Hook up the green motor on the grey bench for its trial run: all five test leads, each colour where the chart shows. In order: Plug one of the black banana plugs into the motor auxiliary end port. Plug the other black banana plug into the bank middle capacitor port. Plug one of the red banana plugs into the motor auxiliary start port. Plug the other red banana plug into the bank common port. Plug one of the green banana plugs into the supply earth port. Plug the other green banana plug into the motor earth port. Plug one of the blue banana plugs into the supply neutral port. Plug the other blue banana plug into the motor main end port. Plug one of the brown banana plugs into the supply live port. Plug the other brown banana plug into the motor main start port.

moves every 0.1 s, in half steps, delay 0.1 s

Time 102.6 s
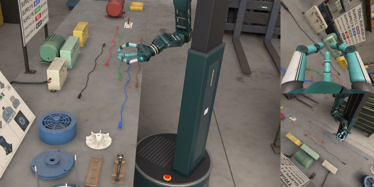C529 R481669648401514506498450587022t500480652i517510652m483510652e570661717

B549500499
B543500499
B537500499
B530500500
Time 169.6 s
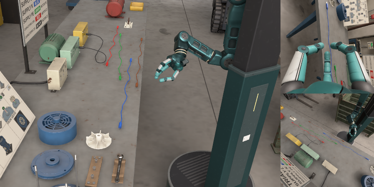C529 R533681611430547446429451551022t500481653i517510653m483510653e623668644

B510501496
B518501493
B526501490
B534500487
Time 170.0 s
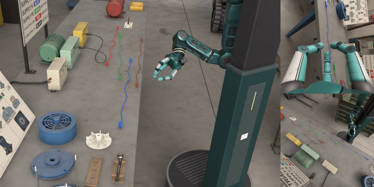C529 R531681615430547446429451551022t500481653i517510653m483510653e621668647

B541500485
B548500485
B553500484
B558499483
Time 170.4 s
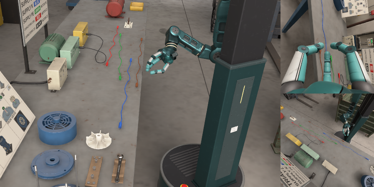C529 R519681637428547448430451553022t500481653i517510653m483510653e610668668

R499500501 B563499482
B566499483
B568498483
B569498483
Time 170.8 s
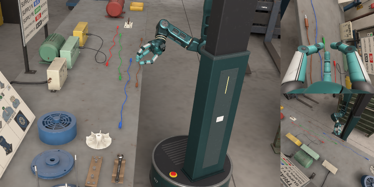C529 R505681667426547452433451556022t500481653i517510653m483510653e597668693

B571498485
B569498486
B568498486
B565498488
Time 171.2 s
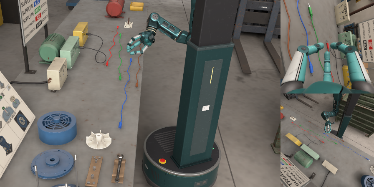C529 R492681700424547455435451559022t500481653i517510653m483510653e585668722

R501500498 B562498489
B559498490
B553499492
B547499494
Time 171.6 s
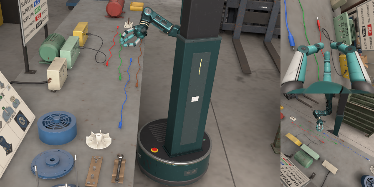C529 R483681725422547457437451561022t500481653i517510653m483510653e578668740

B540499494
B534499495
B526499497
B518499499
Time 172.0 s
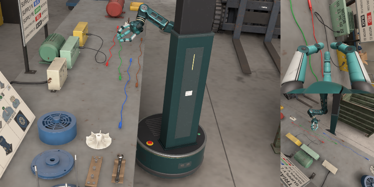C529 R477681744422547459439451562022t500481653i517510653m483510653e571668760

B510499500
hold
hold
hold
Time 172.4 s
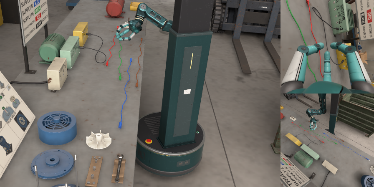C529 R476681746422547459439451562022t500481653i517510653m483510653e570668763

hold
hold
R500500487500496500500 B500500500
R500500467501492498500
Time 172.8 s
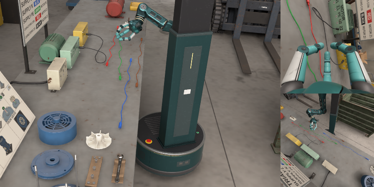C529 R476681745422547459439451562022t500481653i517510653m483510653e570668762

R503502451500486497500
R504502440499482494500
R504502427499476494500
R502504420499472494500
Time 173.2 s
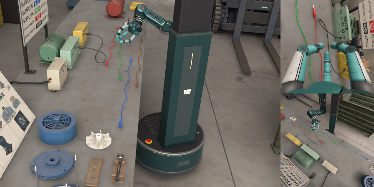C529 R477682731430549449429453552022t500481653i517510653m483510653e567668764

R502508417499472494500
R499514420501474493500
R496524433501476496500
R494530449501480496500
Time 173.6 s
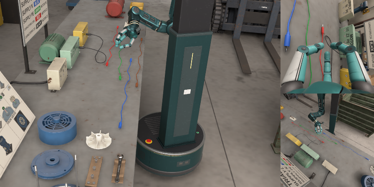C529 R477685714443552436418456537022t500481653i517510653m483510653e558667763

R494530469500486497500
R494528485498492499500
R496516492
R500504497
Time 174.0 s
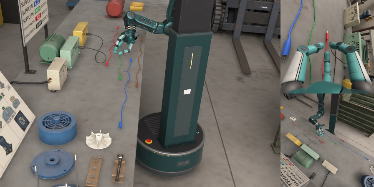C529 R476691709449552432415458532022t500481653i517510653m483510653e555667762

hold
hold
R499494502501498498500t500498500i502501500m499501500
R496488499501496498500t500497500i503502500m498501500
R492488494500496500500m498501500
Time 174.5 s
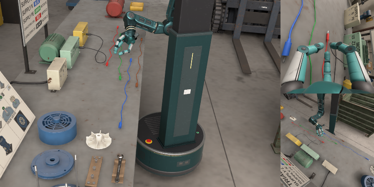C529 R476690709449553432415458530024t500480653i518510653m483510653e553667762

R489494489500494500500t500499499
R486502486500492500500
R482508484500488500500
R481510482500486500500
